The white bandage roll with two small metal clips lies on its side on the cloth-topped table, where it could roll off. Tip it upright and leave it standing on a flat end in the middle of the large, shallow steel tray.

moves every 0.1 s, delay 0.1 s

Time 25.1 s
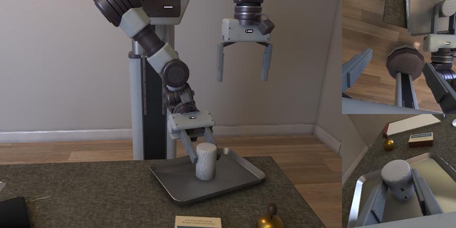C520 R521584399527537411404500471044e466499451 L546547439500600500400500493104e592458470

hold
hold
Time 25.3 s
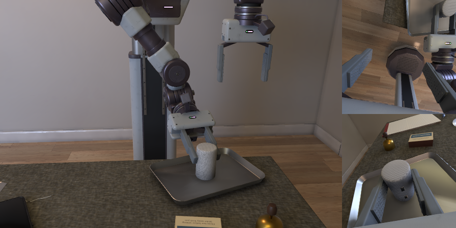C520 R521584399527537411404500471044e467498451 L546547438500600500400500493104e592458470

hold
hold
R499499501500500500530
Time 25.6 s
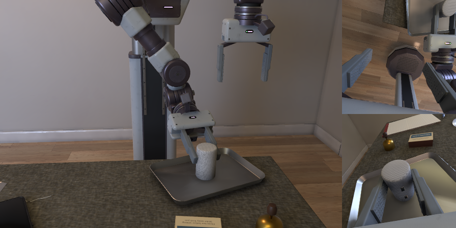C520 R521584399527537411404500471044e467498451 L546547439500600500400500493104e592458470

hold
hold
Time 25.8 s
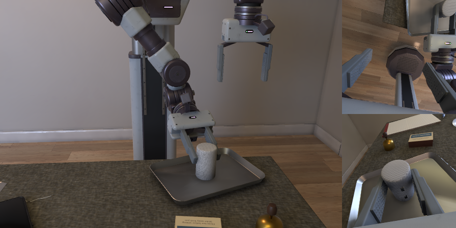C520 R521584399527537411404500471052e467498451 L546547439500600500400500493104e592458470

hold
hold
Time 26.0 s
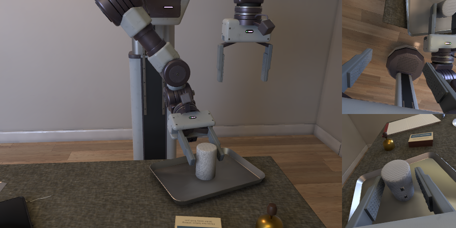C520 R521584399527537411404500471069e467498451 L546547439500600500400500493104e592458470

hold
R498496504
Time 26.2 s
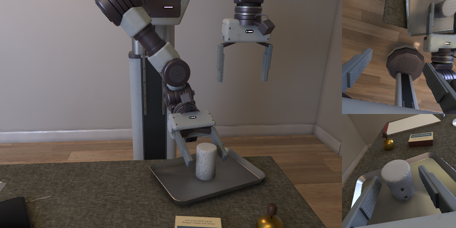C520 R521584399527537411404500471074e467498451 L546547439500600500400500493104e592458470

R497491509e491498496
R494483516e479497491
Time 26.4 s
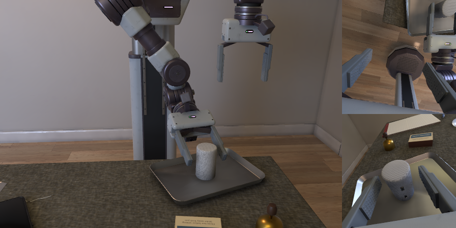C520 R521583400527538411404500471074e465498451 L546547439500600500400500493104e592458470

R491471524e466498488
R490460530500500500500
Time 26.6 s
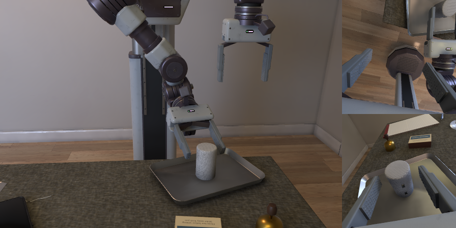C520 R519578404527538411404500471074e459497448 L546547439500600500400500493104e592458470

R491452531
R493453527
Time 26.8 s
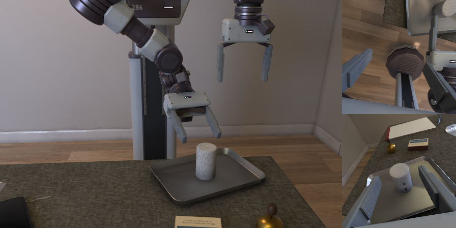C520 R518569410527538412404500471074e450499446 L546547439500600500400500493104e592458470

R494462519
R496475511
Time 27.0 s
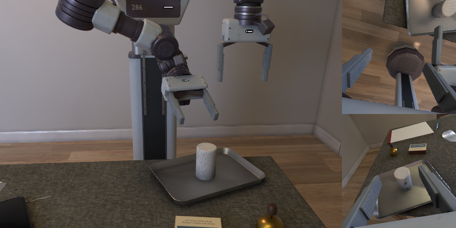C520 R516561414527538412404500471074e442504446 L545547439500600500400500493104e592458470

R498487505
hold
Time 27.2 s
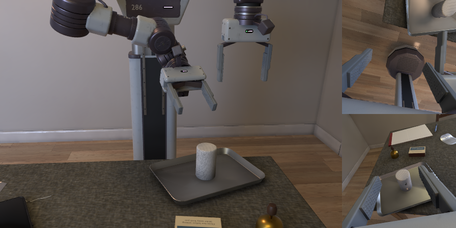C520 R516558415526538411404500471074e439506447 L546547439500600500400500493104e592458470

hold
hold
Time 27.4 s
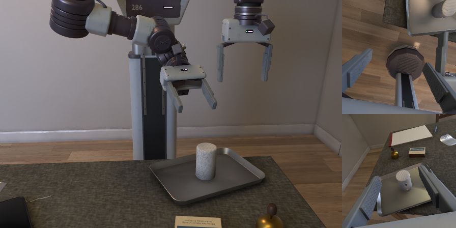C520 R516558415527538411404500471074e439506447 L546547439500600500400500493104e592458470

hold
hold
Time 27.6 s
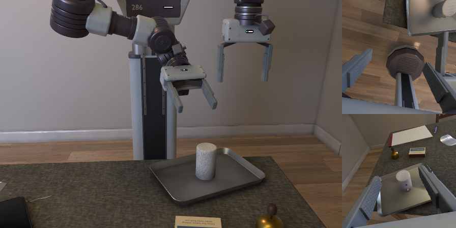C520 R516558415526538411404500471074e439506447 L546547439500600500400500493104e592458470

hold
hold
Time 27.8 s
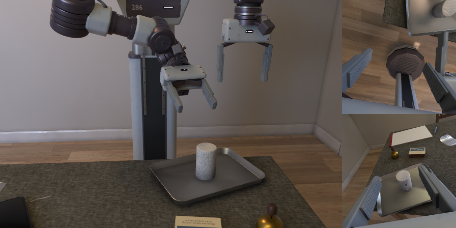C520 R516558415527538411404500471074e439506447 L546547439500600500400500493104e592458470

hold
hold
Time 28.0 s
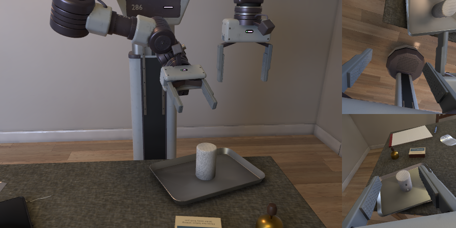C520 R516558415527538411404500471074e439506447 L546547439500600500400500493104e592458470

hold
hold
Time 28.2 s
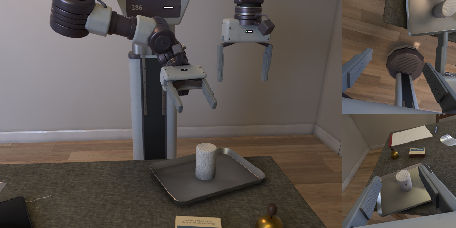C520 R516558415527538411404500471074e439506447 L546547439500600500400500493104e592458470

done
